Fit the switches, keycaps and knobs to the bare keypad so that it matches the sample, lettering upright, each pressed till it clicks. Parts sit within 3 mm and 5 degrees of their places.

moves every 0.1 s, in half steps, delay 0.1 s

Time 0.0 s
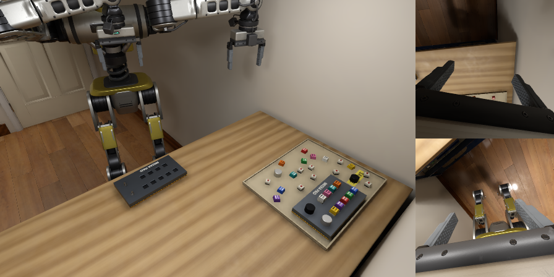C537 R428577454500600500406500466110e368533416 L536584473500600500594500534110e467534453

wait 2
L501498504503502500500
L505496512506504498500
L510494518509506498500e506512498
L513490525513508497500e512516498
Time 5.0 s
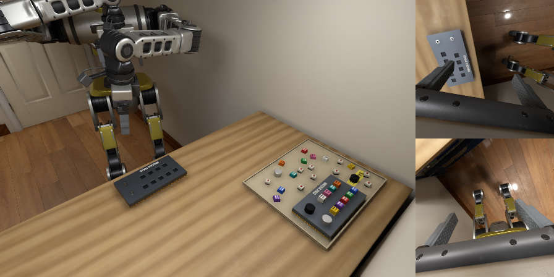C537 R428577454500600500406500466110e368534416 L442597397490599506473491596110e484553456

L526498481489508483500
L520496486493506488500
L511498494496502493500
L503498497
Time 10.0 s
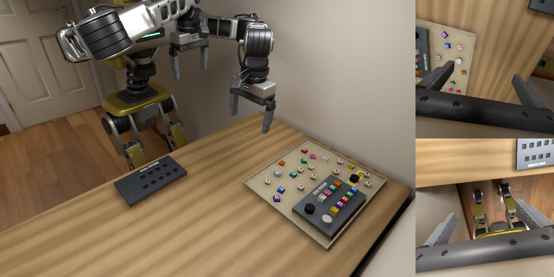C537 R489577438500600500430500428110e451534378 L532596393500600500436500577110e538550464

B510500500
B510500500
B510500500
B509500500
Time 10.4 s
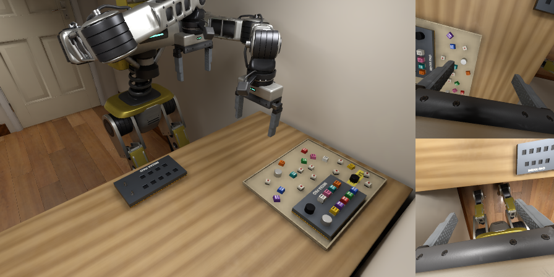C537 R492577435500600500430500428110e454534375 L535596390500600500436500577110e541550461

B509500500
B508500500
B508500500
B507500500
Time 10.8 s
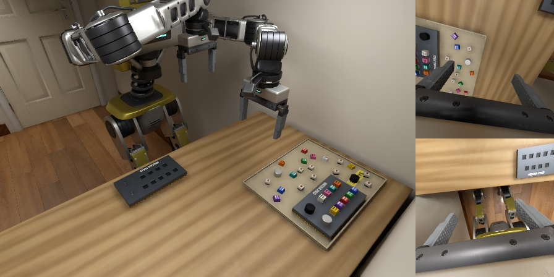C537 R494577433500600500430500428110e457534372 L537596387500600500436500577110e544550458

B507500500
B506500500
B505500500
B504500500
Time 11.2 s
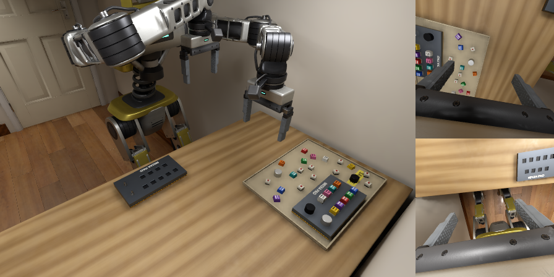C537 R497577430500600500430500428110e458534371 L540596385500600500436500577110e546550457

B503500500
B502500500
hold
hold
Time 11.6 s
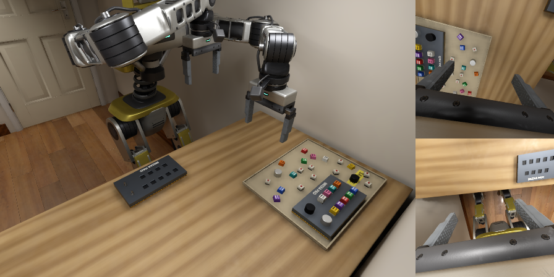C537 R497577430500600500430500428110e459534370 L540596385500600500436500577110e547550456

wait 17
L501500502 B500500499
hold
R499500498 L501500502 B500500498
L503500503500498500500 B500500496
R499500498500502500500 L503500503 B500500495
R499500498 L504500505 B500500495
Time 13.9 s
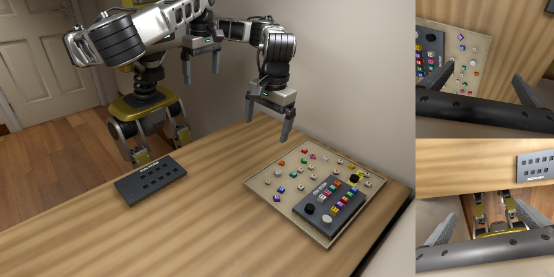C537 R497577429500600500429500430110e458534369 L540596384500600500436500577110e547551455

R499500498 L505500506500498500500 B500500494
L508500506 B500500493
R499500498 L509500508500498500500 B500500493
R499500498 L509500511500498500500 B500500492
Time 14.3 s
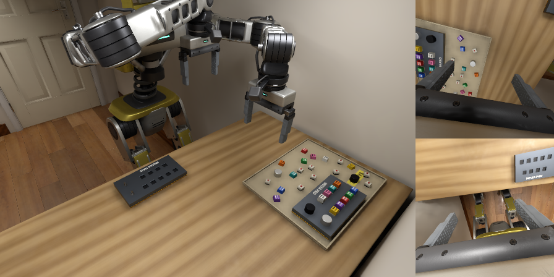C537 R496577428500600500427500431110e455534369 L540596384500600500437500577110e548551455

R499500498 L509500511500496500500 B500500491
R499500498500502500500 L510500510500496500500 B500500490
R499500498 L512500511500496500500 B500500489
L511500514500496500500 B500500489
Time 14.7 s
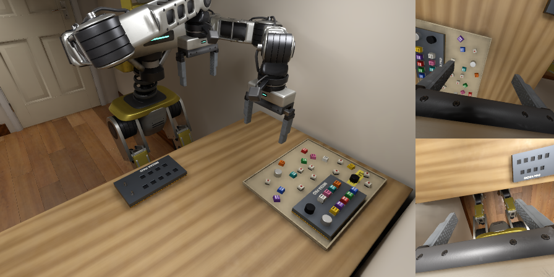C537 R494577426500600500425500434110e452534368 L539596383500600500437500578110e550551454

R499500498 L513500515500496500500 B500500488
L515500516500496500500 B500500487
R499500498 L515500516500496500500 B500500486
L517500517500494500500 B500500486
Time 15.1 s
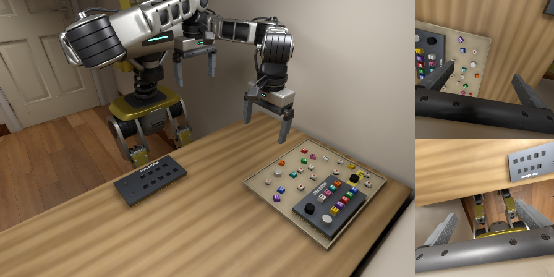C537 R492577424500600500422500437110e447534368 L539596383500600500437500578110e552551453

R497500500500502500500 L518500519500494500500 B500500485
L518500519501494502500 B500500484
L518500522501494502500 B500500484
L521500522500494500500 B500500483
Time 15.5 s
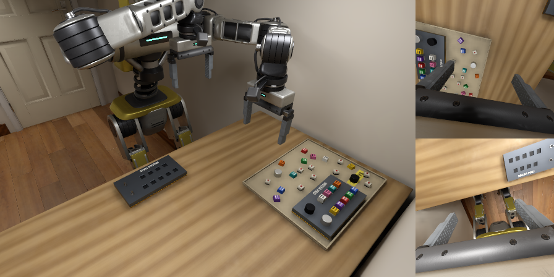C537 R489577421500600500419500442110e442534368 L538596383500600500438500578110e554551452

R499500498 L522502523500494500500 B500500482
L521502522500494500500 B500500482
L522500523500492500500 B500500482
L523500525500492500500 B500500481
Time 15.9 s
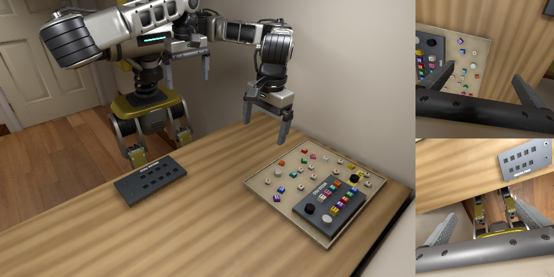C537 R485577418500600500415500447110e435534368 L538596382500600500438500578110e557552451

R499500498500502500500 L524500527500492500500 B500500480
L524500527502492499500 B500500480
L524500527502492499500 B500500479
L526500528500492500500 B500500479
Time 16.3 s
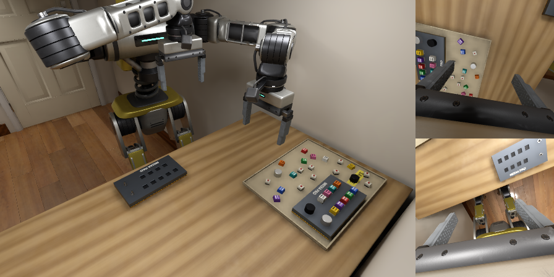C537 R482577416500600500412500452110e428534368 L538596382500600500438500578110e559552450

L526500528500492500500 B500500478
R499500498 L528500528501492502500 B500500478
L528500528501492502500 B500500478
L528500531500490500500 B500500477
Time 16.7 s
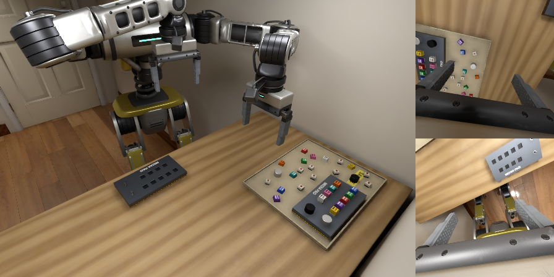C537 R478577413500600500409500458110e421534369 L538596382500600500438500579110e562553449

L528498531500490500500 B500500477
L530498530500490500500 B500500477
L531500531500490500500 B500500476
R498500501500502500500 L529502533500492500500 B500500476
